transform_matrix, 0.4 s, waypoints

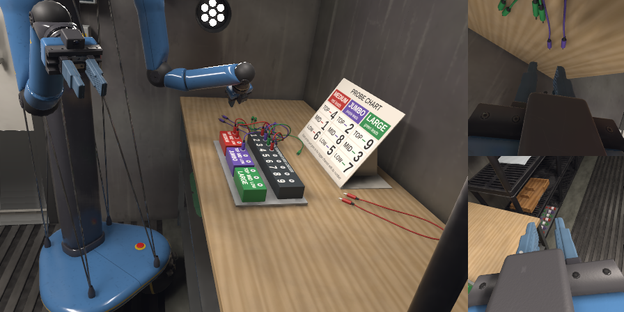R 524 -353 388, 89 -28 -37, -30 -95 0, 27. L 304 477 127, -46 53 -71, -46 -83 -32, 26. Base. Camera 1058 -730 581, -46 77 -44, 83 56 10
right matrix: 0.351 -0.297 0.888 0.524 -0.105 -0.955 -0.278 -0.353 0.931 0.004 -0.366 0.388; gripper: 0.027
left matrix: 0.755 -0.464 -0.464 0.304 -0.180 -0.826 0.534 0.477 -0.631 -0.319 -0.707 0.127; gripper: 0.026
base: 0.000 0.000 0.000

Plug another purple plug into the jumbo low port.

left matrix: 0.553 -0.508 -0.661 0.275 -0.325 -0.861 0.390 0.490 -0.767 -0.001 -0.641 0.050
